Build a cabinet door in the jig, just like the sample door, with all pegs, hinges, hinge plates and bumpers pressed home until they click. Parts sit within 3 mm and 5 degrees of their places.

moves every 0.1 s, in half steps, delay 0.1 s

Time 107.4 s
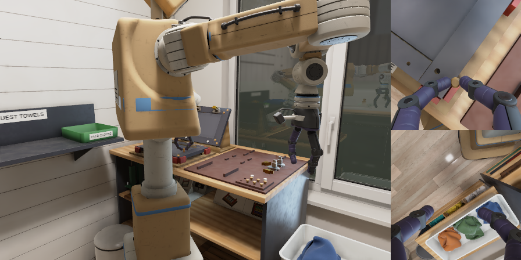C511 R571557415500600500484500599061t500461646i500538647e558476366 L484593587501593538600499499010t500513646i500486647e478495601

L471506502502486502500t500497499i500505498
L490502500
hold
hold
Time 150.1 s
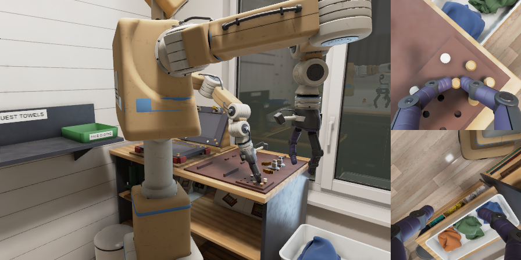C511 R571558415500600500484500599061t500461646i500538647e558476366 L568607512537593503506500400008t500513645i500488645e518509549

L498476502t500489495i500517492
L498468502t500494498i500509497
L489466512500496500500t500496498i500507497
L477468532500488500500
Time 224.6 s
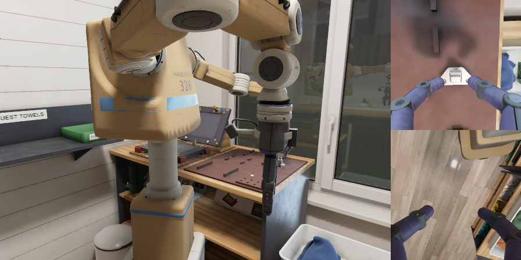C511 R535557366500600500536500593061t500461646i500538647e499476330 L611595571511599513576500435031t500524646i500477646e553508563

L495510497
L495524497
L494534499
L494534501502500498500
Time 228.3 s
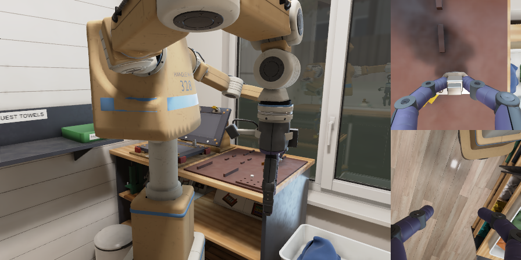C511 R535557366500600500536500593061t500461646i500538647e499476330 L607598573518597516574497433015t500515645i500483646e544512573

L403454545512508482500
L387454551510508490500
L382456555509506498500
L384460555503506505500
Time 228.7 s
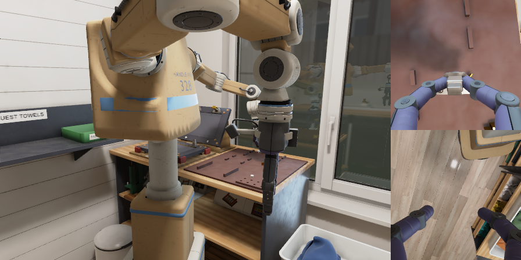C511 R535557366500600500536500593061t500461646i500538647e499476330 L586588582531592523570494429015t500515645i500483646e521500596

L385462557499506512500
L392468555491504521500
L403474551487504524500
L426486539483504523500
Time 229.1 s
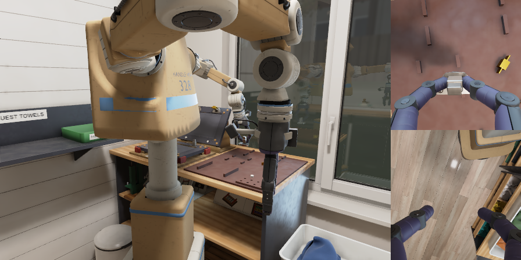C511 R535557366500600500536500593061t500461646i500538647e500476330 L564582594523595520568500427015t500515645i500483646e507482602

L451496526484504517500
L477500513490502510500
hold
L496496499
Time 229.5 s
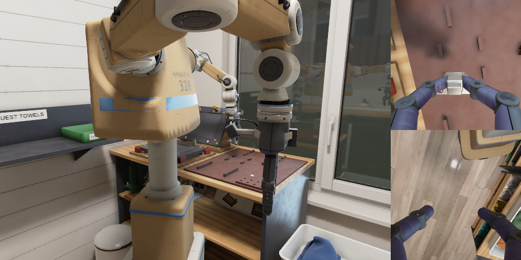C511 R535557366500600500536500593061t500461646i500538647e500476330 L555581598514598512566500425015t500515645i500483646e505478602

hold
B500500501
B497502511
B492505529
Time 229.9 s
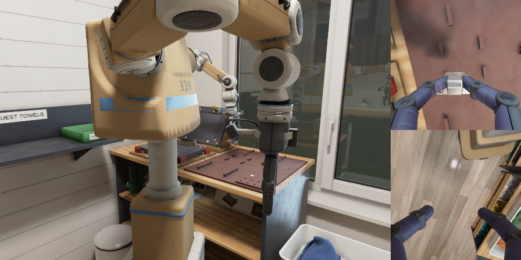C511 R535557366500600500536500593061t500461646i500538647e500476330 L555581598513598511566500425015t500515645i500483646e505478602

B487508547
B484510559
B483511562
B484511559
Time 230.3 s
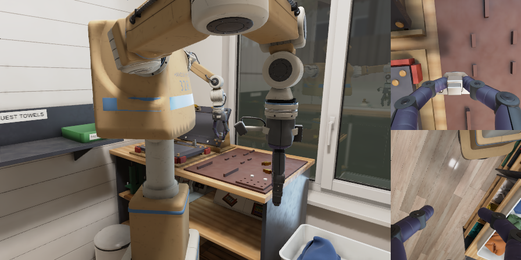C511 R543557380500600500523500597061t500461646i500538647e515476341 L530581613511598513576500435015t500515645i500483646e476477610

B487509550
B491506533
hold
hold
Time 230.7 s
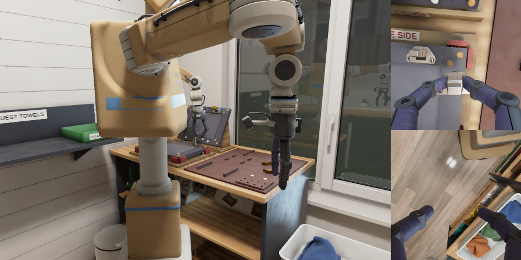C511 R549557394500600500510500599061t500461646i500538647e524476350 L507581623510598514584500445015t500515645i500483646e458478613

hold
hold
hold
hold
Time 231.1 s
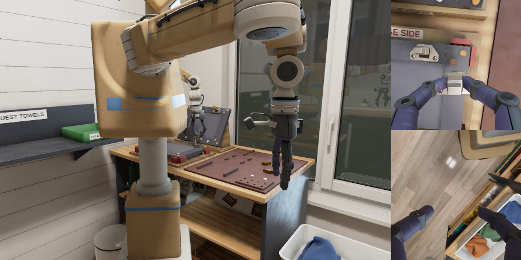C511 R549558393500600500511500599061t500461646i500538647e524476350 L508581623510598515584500445015t500515645i500483646e458478613

hold
hold
L483486511
L464480527500502500500
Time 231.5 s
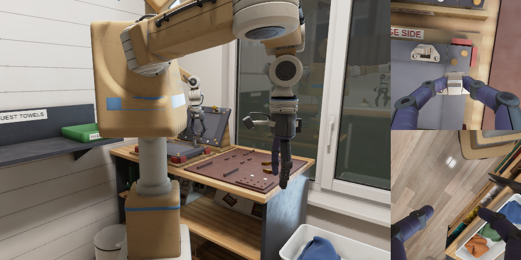C511 R549557393500600500511500599061t500461646i500538647e524476350 L507581623510598514584500445015t500515645i500483646e458478613

L437486548500506500500
L419500564500508500500
L404510578500508500500
L401516581500508498500
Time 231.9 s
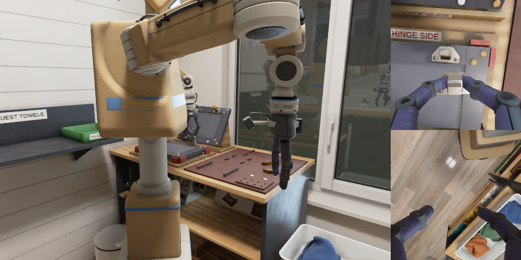C511 R549557393500600500511500599061t500461646i500538647e524476349 L497580632510599514582500442015t500515645i500483646e453470611

L401520581500508498500
L401524581502508500500
L406526576502508500500
L419526564502508500500
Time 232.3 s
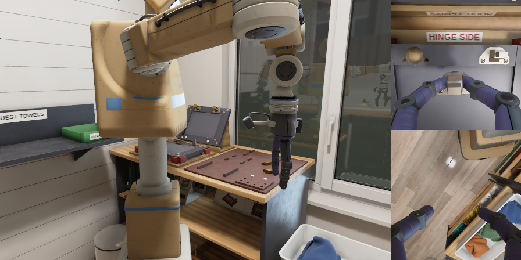C511 R549557393500600500511500599061t500461646i500538647e524476349 L475585651511599513578500437015t500515645i500483646e452471611

L437526548
L459522530502504500500
L481512514
hold
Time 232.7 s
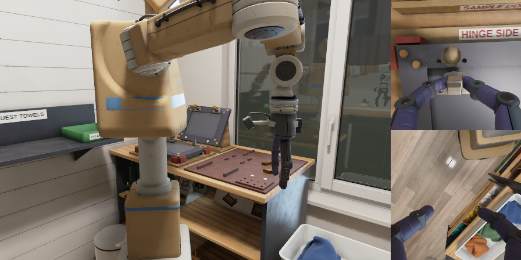C511 R549557393500600500511500599061t500461646i500538647e524476349 L464591660511599513575500434015t500515645i500483646e453477613

hold
hold
hold
hold
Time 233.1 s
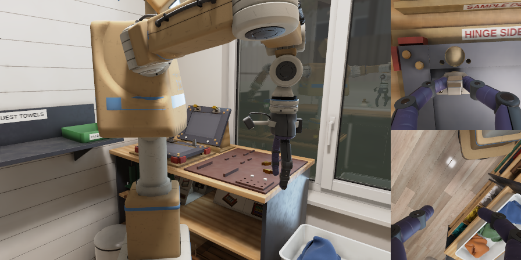C511 R549557393500600500511500599061t500461646i500538647e524476349 L463591661511598513575500434015t500515645i500483646e453478613

L498498500
L498500500
hold
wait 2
L507496508500498500500
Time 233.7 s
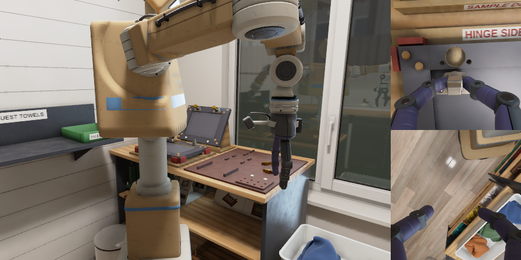C511 R549557393500600500511500599061t500461646i500538647e524476349 L463592661511598513575500434015t500515645i500483646e453479613

L517498518
L524500522502500502500
L524502523
L520504521502500502500
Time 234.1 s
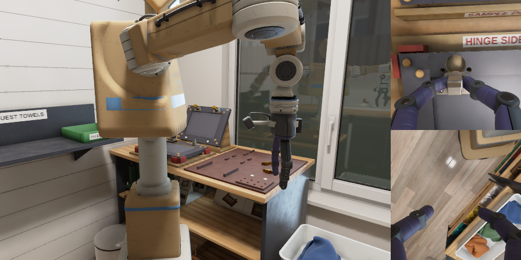C511 R549557393500600500511500599061t500461646i500538647e524476349 L466592664511599514576501435015t500515645i500483646e455481613

L515506515502498502500
L509506508
L502504502
L498506498
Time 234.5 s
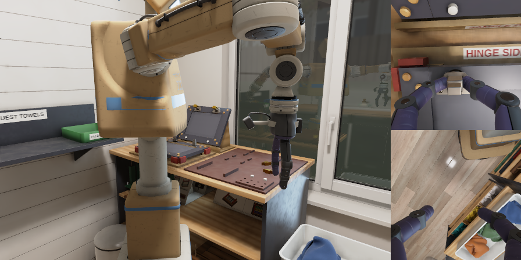C511 R549557393500600500511500599061t500461646i500538647e524476349 L470594668509599514576502435015t500515645i500483646e458486614

L497506497
L497508497
L498508498
L498510498
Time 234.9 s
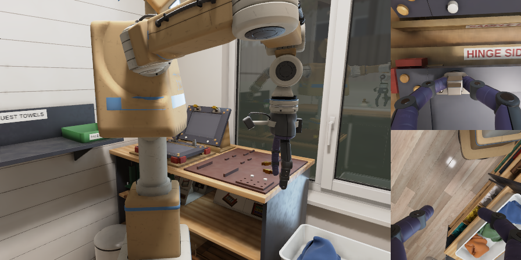C511 R549557393500600500511500599061t500461646i500538647e524476349 L470596668509599514576503435015t500515645i500483646e459488614

L498508498
L498504498
hold
hold
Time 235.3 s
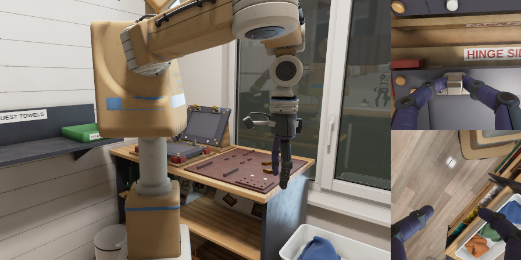C511 R549557393500600500511500599061t500461646i500538647e524476349 L470598668509599514576503435015t500515645i500483646e459490614

L498506498
L498512498
L498516498
L498522498t500483493i500527487
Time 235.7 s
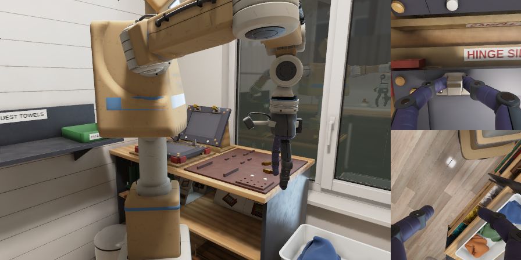C511 R549557393500600500511500599061t500461646i500538647e524476350 L470598668509598515576503435014t500515645i500483646e460491614

Lt500481492i500530485
Lt500479490i500532484
L498512498t500478490i500533483
L498502498t500478489i500534482
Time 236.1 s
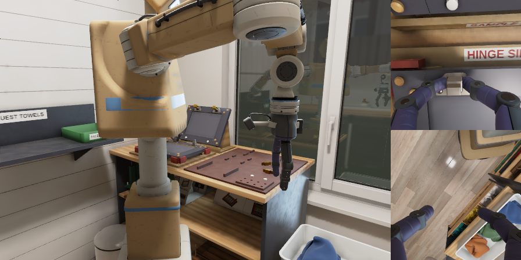C511 R549558393500600500511500599061t500461646i500538647e524476350 L470599668509598515576503435014t500514644i500483646e460492614

L498494498
L498486498
hold
hold
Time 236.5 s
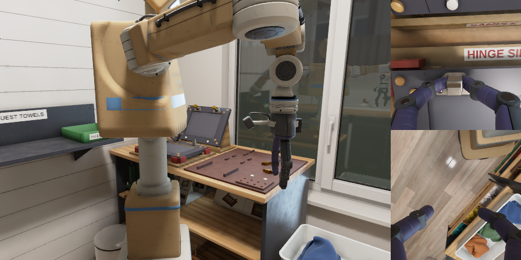C511 R549557394500600500511500599061t500461646i500538647e524476350 L470598668509599514576502435014t500515645i500483646e459490614

Li500533483
hold
L498490498
Lt500479490i500532483
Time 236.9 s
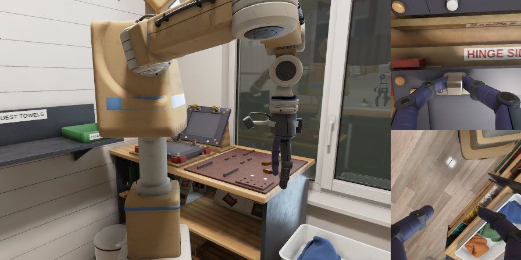C511 R549557393500600500511500599061t500461646i500538647e524476349 L470598668509599514576503435014t500514645i500483646e459489614

L498492498
L498494498t500484493i500524489
Lt500495498i500509497
Lt500501500i500499500
Lt500503500i500497500
Lt500505500i500496500
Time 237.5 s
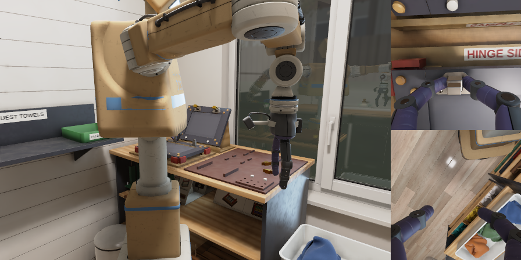C511 R549557393500600500511500599061t500461646i500538647e524476349 L470598668509599514576503435017t500516645i500482647e459489614

Lt500507500i500495500
hold
hold
L498496498
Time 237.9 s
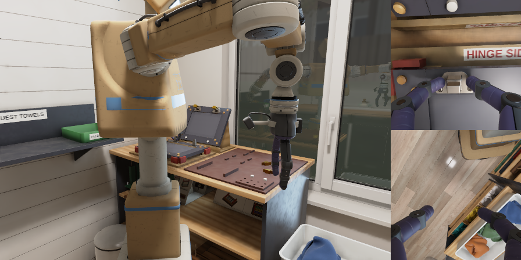C511 R549557393500600500511500599061t500461646i500538647e524476349 L470597668509599514576503435030t500523645i500476647e459489614

L498478498t500501501
L498458498
L497444497
L499442494500502500500
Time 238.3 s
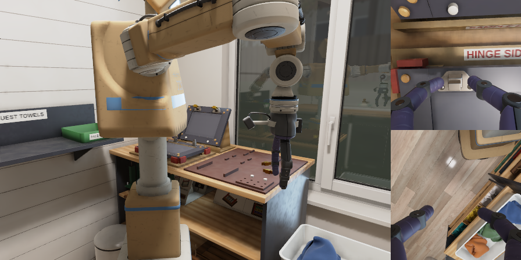C511 R549557393500600500511500599061t500461646i500538647e524476349 L470594668509599515576503435032t500524646i500476647e458486614

L516450475505504497500e471452494
L535460452509506496500
L557472426516508493500
L571482407519512490500
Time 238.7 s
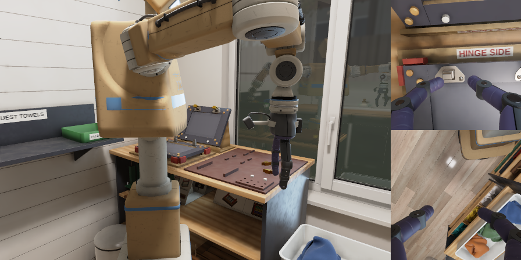C511 R549557393500600500511500599061t500461646i500538647e524476349 L475583662511597519574505433032t500524646i500476647e451472611

L582492395521512486500
L580498394521512486500
L582502395521512486500
L579506396519512486500
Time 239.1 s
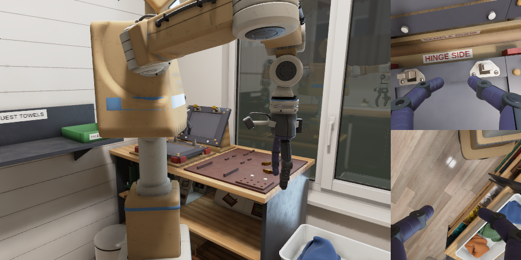C511 R549557393500600500511500599061t500461646i500538647e524476350 L492582642521592533569510428032t500524646i500476647e449469611

L576510402519510486500
L565512414517508485500
L549514435513506488500
L530514457508504493500
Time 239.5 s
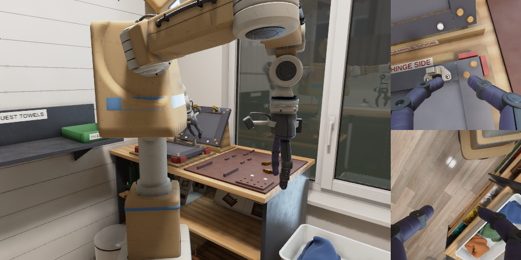C511 R549557393500600500511500599061t500461646i500538647e524476350 L506584625531585541565512425032t500524646i500476647e454476613

L513510478505502497500
L504502493502502498500
hold
hold
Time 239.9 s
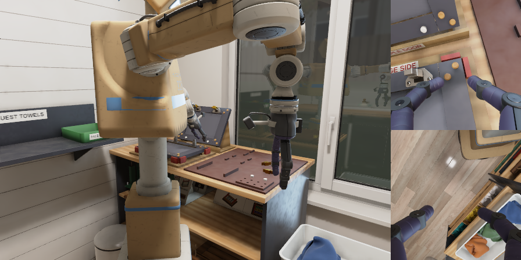C511 R549557393500600500511500599061t500461646i500538647e524476350 L510586619535583544564513424032t500524646i500476647e457482614

hold
R498488498e502490502 L498486498e504488501
R498470500e502472502 L498470498e510468500
R498456500e502462502 L498456500e514452501
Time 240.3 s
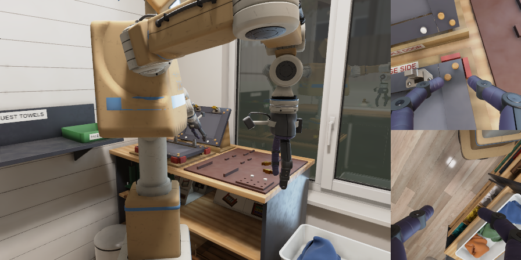C511 R549557393500600500511500599061t500461646i500538647e524475349 L510586620535583544564513424032t500524646i500476647e457481613

R497454497e502458500 L496454499e514450501
R497458497e502458500 L498458498e514454501
R498476498e502474502 L498474498e512474503
Le510490500
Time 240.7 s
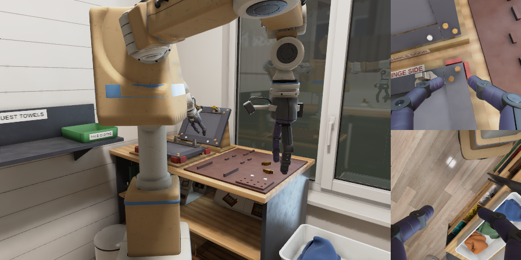C511 R549548393500600500511500599061t500461646i500538647e524467349 L510577620535583544564513424032t500524646i500476647e460471614

hold
hold
hold
hold
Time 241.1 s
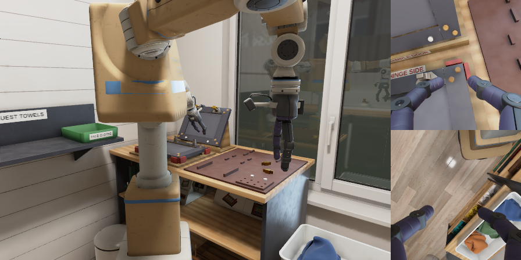C511 R549547393500600500511500599061t500461646i500538647e524466350 L510576620535583544564513424032t500524646i500476647e461469614

B500500495
B501501480
B502501462
B502502446
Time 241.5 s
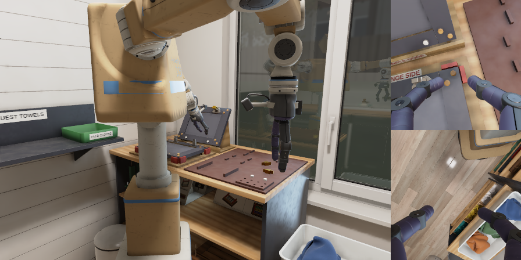C511 R545547389500600500516500599061t500461646i500538647e517466347 L519576617537583542560513421032t500524646i500476647e469469614

B502502439
B502502438
B502501446
R496498499 B502501459
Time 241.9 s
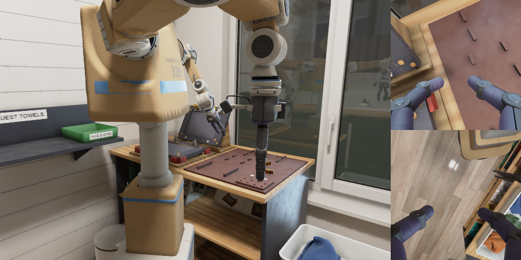C511 R531547377500600500532500595061t500461646i500538647e497466340 L543576607544583535546513412032t500524646i500476647e494469612

B501501478
hold
hold
hold
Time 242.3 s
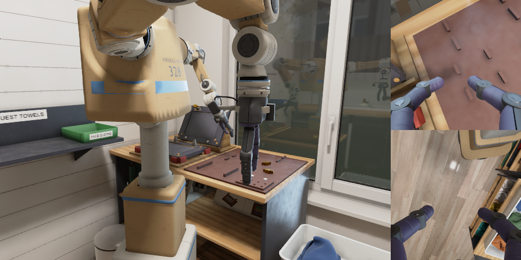C511 R527547375500600500536500593061t500461646i500538647e492466339 L549576604545583533542513410032t500524646i500476647e500469610

hold
hold
hold
L505502497500502500500
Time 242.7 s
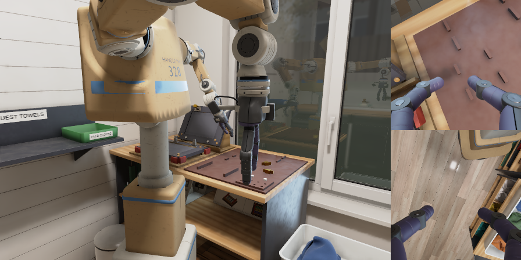C511 R528547375500600500536500593061t500461646i500538647e492466339 L549576604545583533542513410032t500524646i500476647e499469610

L520512492498504502500
L540524486495508503500
L558530478495512505500
L575534467492516507500
